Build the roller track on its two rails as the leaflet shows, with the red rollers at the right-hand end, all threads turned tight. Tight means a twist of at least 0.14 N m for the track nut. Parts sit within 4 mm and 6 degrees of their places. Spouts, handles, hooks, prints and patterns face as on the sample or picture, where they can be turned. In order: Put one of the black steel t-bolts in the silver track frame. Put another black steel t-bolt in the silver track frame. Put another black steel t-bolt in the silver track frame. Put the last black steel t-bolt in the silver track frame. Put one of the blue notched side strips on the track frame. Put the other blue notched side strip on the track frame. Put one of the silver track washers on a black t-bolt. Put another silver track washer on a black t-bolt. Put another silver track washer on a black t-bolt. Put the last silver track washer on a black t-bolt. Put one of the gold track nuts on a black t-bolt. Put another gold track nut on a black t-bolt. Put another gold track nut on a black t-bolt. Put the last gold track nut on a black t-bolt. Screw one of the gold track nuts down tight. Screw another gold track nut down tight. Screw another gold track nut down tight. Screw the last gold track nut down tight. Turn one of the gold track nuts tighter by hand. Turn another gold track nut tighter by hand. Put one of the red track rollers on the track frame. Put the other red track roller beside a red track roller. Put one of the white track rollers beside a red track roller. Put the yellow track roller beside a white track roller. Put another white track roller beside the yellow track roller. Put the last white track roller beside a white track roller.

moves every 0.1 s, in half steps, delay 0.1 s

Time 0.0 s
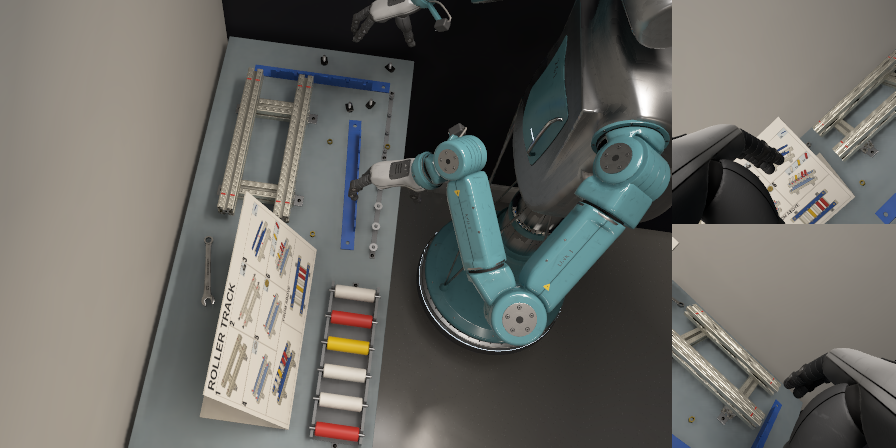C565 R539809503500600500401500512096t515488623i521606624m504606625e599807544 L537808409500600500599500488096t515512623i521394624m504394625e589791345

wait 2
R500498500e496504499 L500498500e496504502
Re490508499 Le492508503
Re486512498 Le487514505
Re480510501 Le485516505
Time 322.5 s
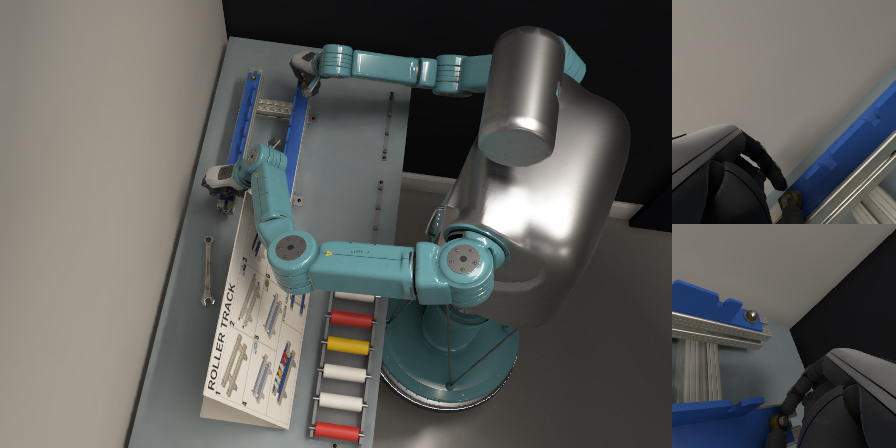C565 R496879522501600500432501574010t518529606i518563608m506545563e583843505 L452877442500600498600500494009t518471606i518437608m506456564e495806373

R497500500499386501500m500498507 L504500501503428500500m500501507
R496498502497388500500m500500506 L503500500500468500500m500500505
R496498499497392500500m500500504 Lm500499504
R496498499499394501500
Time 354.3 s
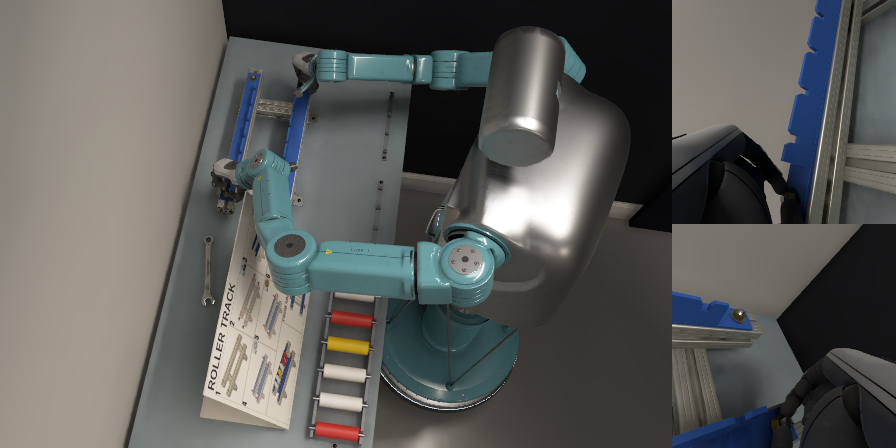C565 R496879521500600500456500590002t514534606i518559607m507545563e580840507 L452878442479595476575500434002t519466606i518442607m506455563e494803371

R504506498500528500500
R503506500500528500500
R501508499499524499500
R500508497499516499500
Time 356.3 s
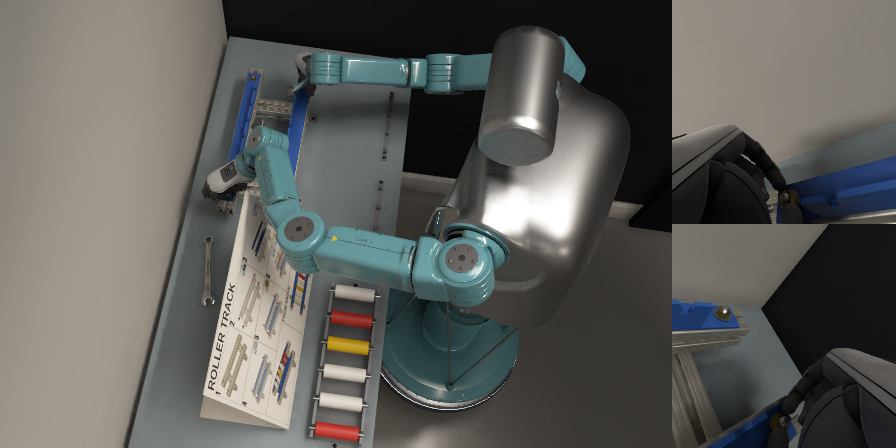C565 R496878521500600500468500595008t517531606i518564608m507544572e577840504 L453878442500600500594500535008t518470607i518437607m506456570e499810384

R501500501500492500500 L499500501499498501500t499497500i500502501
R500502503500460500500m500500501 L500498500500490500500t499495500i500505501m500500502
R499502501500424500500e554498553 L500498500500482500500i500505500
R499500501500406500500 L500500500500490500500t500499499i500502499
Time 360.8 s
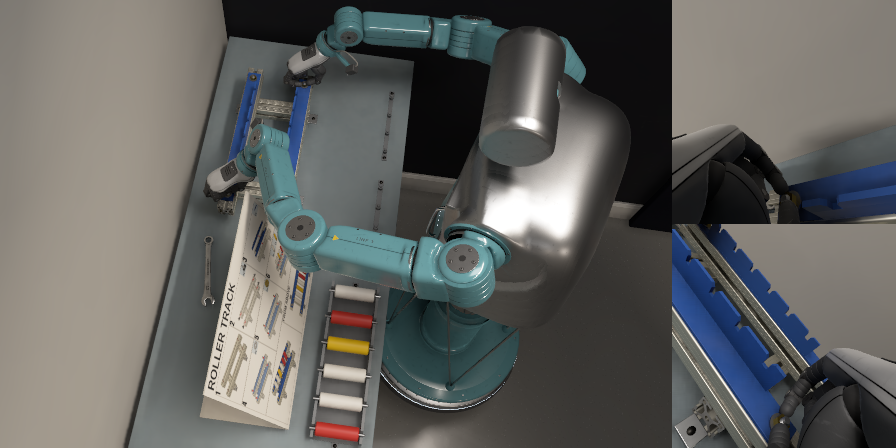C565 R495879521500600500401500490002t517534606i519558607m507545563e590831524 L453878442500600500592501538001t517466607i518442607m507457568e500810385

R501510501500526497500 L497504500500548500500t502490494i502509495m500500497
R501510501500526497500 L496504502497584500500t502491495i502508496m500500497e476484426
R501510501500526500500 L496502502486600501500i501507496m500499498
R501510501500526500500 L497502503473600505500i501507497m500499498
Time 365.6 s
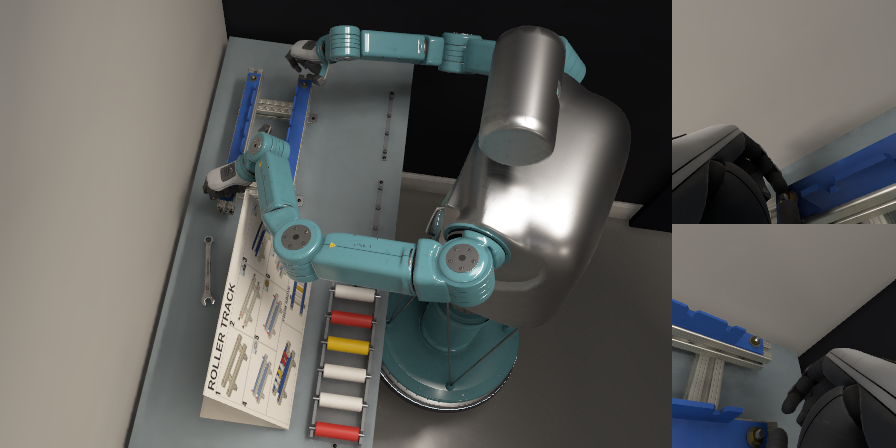C565 R496868521500600500424500565008t517530606i518564608m507543574e586836516 L452878442500600499600500509002t518466606i518442606m507456572e498810379

L497498503468602508500t502485493i503512494m500500497e486472465
L497500503460598520500t501486492i502512494m500500497
L497500503465574520500t501487493i500510495m500500497
L499500501481536512500t502488493m500500497
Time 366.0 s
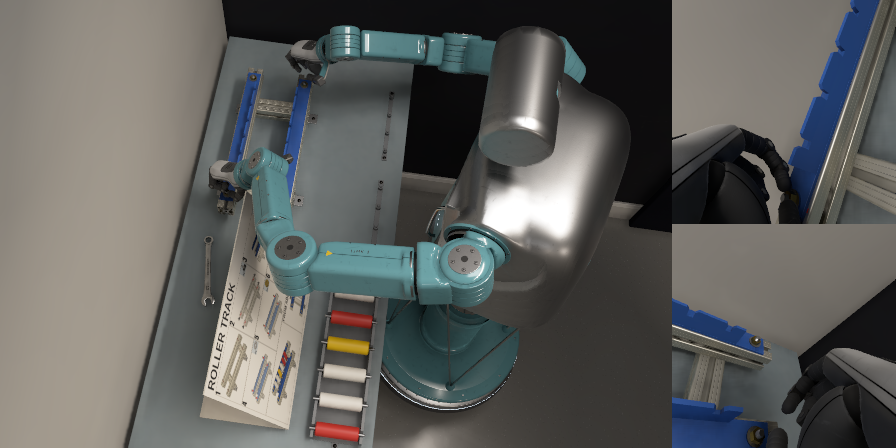C565 R496868521500600500424500565008t517530606i518564608m507543574e585836516 L452878442484596479581501441001t517466606i520443607m507456569e495805371

Lt502489494i502509495m500500497
L496500499500502500500i502508495m500500497
Lt501490495i501507496m500500497
Lt501491495m500499498
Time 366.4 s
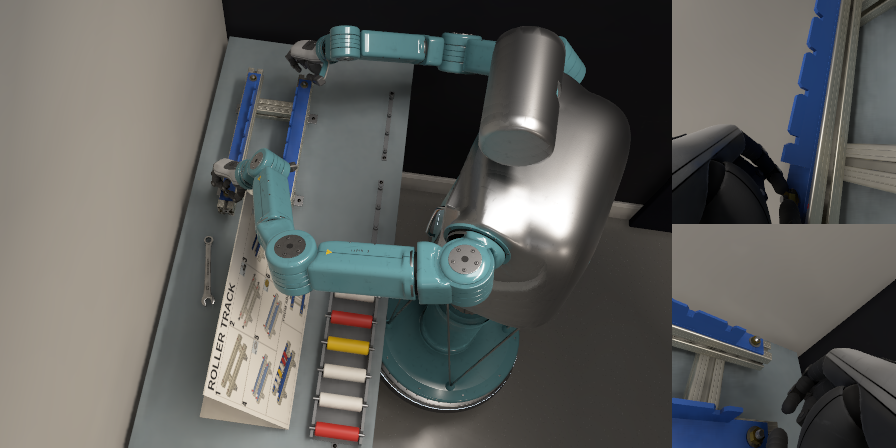C565 R496868521500600500424500565008t517530606i518564608m507543574e585836516 L452878442479595476575500433002t518466606i519442607m507456565e494804371

Lm500499498
Li501506497
L497500500499502501500t500496498i500503499
L497500500496506504500t499500500i500501500m500501501
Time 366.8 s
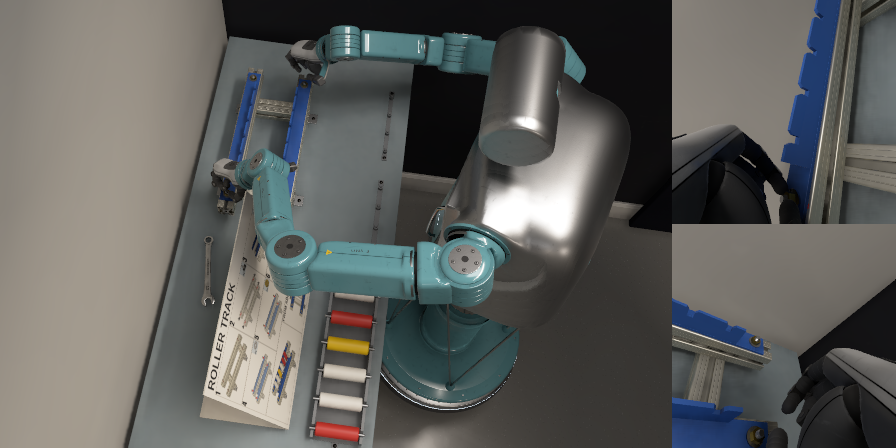C565 R496868521500600500424500565008t517530606i518564608m507543574e585836516 L452878442479595476575500433002t518466606i518442607m507455563e494804371

L497500500497504503500t500501500i500499500
L497500500503494497500t500502500i500498500
L497502497515470490500t500503500i499497500
L499502499529440481500t500503500i499497500e504512501
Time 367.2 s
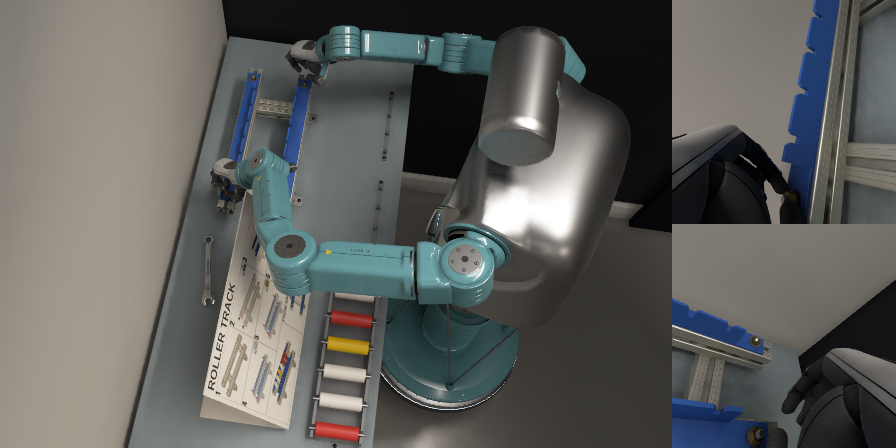C565 R496868521500600500424500565008t517530606i518564608m507543574e585836516 L451878442479595477576500435004t518468606i518441608m507456564e494803371

L500502497537418480500t500503501i500497500
L501500499538408486500t500502500
L503502497527404495500e514522538
L501500499514400499500t500499499i500499500m500500504
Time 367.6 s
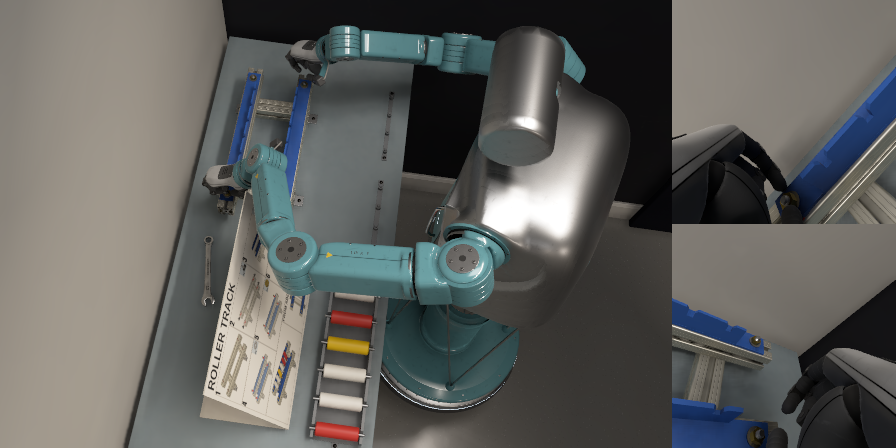C565 R496868521500600500424500565008t517530606i518564608m507543574e585836516 L452878442499600496599500490009t518471607i518438608m507456564e496808372

L503500500504420501500m500500506
L504500501500460500500m500500506
Lt500499500m499500506
L500500500m499500505
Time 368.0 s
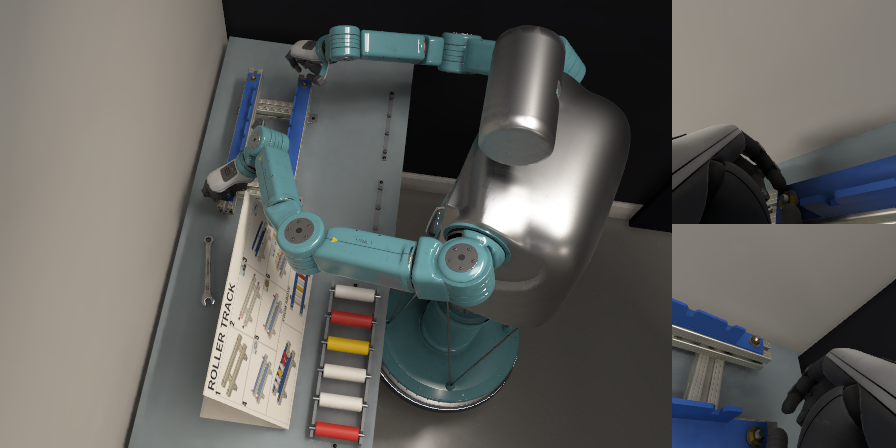C565 R496868521500600500424500565008t517530606i518564608m507543574e586836516 L453878442500600500594500535008t518470606i518437608m507456570e499811383

hold
Lm500500502
Lt500497500i500503500
L499500499500494500500t500495500i500505500
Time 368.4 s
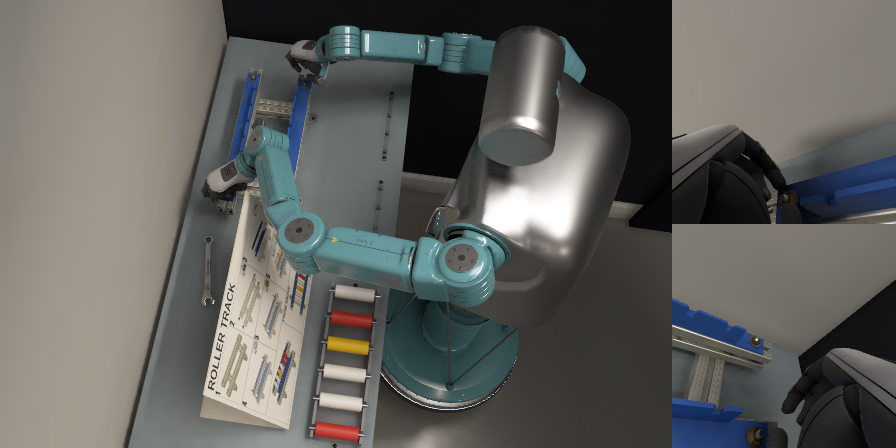C565 R496868521500600500424500565008t517530606i518564608m507543574e586836516 L453878442500600500594500534007t518470606i518437608m506457574e500811384

L500500500500488500500
L501500499499494501500t500498500i501504500
L499500499499512501500t500498498i500503498m500500499
L497500500500550500500t501492495i502509494m500500497e480488451
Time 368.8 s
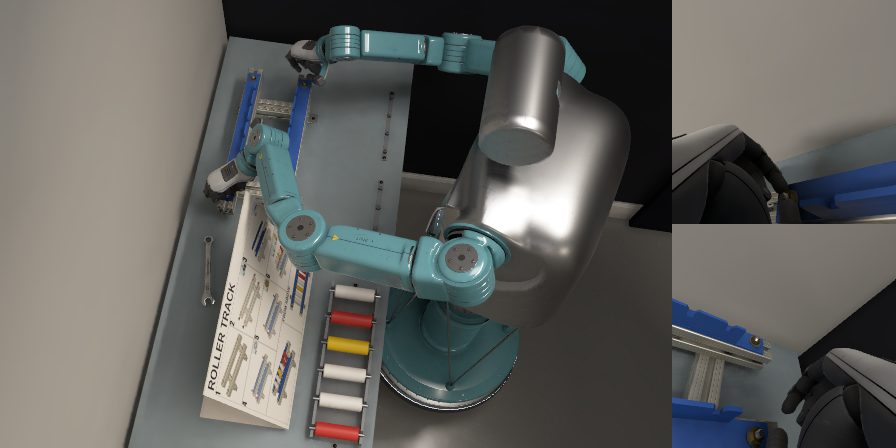C565 R496868521500600500424500565008t517530606i518564608m507543574e586836516 L453878442500600499593501538002t518466607i519441608m506457574e500811385

L497500500497584500500t502486492i503513491
L497500500486600501500t501487493i502511493m500500497
L496498502473602505500t501486493i502512494m500500497e484474458
L497498503462596514500t500487493m500500497
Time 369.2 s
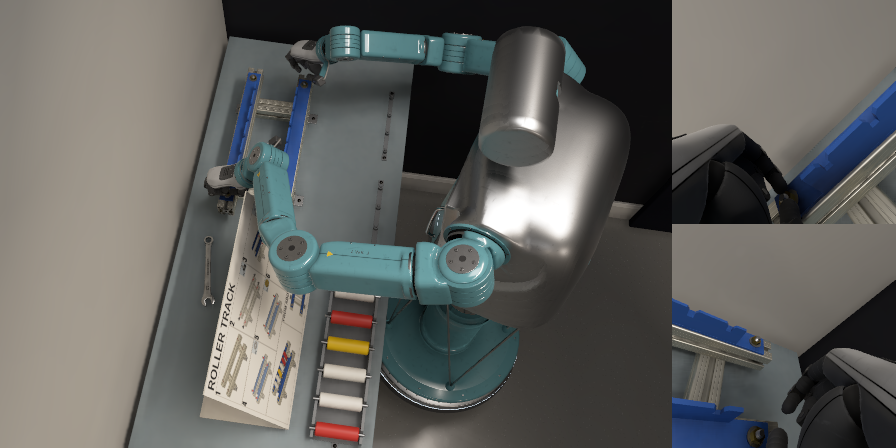C565 R496868521500600500424500565008t517530606i518564608m507543574e586836516 L452878442498600493598501479001t519466606i518442607m506457571e496808373

L497498503460586523500t500488494i502511495m500500497
L499500501474556517500i502510495m500500497
L497500500489522506500t500489494i502509495m500500497
Lt500493496i501506496m500500497
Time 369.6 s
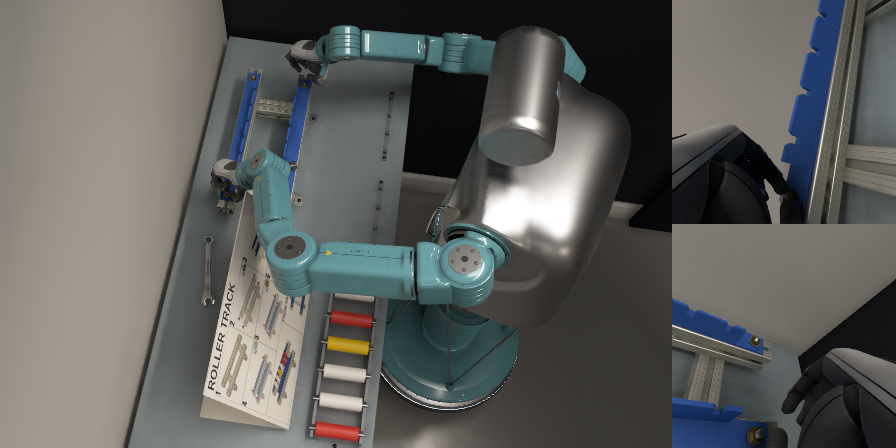C565 R496868521500600500424500565008t517530606i518564608m507543574e586836516 L452878442479595477575501434001t518466607i518442608m506457567e495804371

Li501505497m500500497
Lt500495498i501504498
L497500497497504503500t500498499i500501499m500500501
L499500499496508504500t500501500i500499500m500500502
